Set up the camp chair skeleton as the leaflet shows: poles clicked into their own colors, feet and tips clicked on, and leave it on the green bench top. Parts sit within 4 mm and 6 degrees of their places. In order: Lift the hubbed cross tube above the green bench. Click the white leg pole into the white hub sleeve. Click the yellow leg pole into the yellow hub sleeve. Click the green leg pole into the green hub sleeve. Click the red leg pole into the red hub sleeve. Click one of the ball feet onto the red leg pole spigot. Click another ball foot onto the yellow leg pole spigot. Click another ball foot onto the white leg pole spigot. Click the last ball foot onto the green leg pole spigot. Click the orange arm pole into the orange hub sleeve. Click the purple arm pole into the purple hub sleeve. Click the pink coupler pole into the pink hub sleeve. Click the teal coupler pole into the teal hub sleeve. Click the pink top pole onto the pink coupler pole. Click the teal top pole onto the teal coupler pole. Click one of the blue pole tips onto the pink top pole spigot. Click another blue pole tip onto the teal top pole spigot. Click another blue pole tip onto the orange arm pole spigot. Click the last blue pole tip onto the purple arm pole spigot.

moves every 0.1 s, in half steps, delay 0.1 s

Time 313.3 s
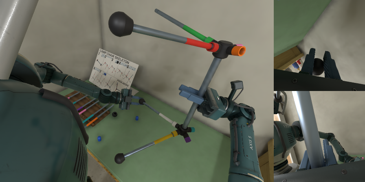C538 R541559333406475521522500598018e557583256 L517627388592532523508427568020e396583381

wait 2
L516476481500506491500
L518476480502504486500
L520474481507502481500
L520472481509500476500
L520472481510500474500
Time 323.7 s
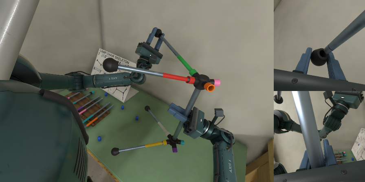C538 R539585338413474543545498589018e551597249 L526532399536424554583552518034e434591376

L500500500
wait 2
L500500496
L502502490
L505504485502498501500
L505504485
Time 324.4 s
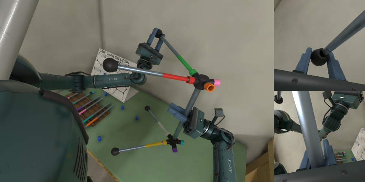C538 R539585338413474543545498589018e551597249 L527532397536424554583552519034e435592376

L504504486
L503502488
hold
hold
hold
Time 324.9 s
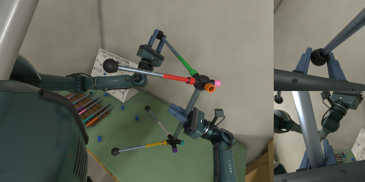C538 R539585338413473542545498589018e551597249 L528533396535424554583552519034e436592375

L499500502
L497500505500502500500
L495498511
L492496516
L493496514
L495498511
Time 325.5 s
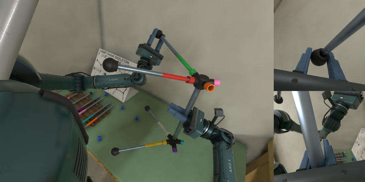C538 R539585338413474543545498589018e551597249 L527532398536424554583552519034e434592376

hold
hold
hold
L500500496
L501500489
L503502484
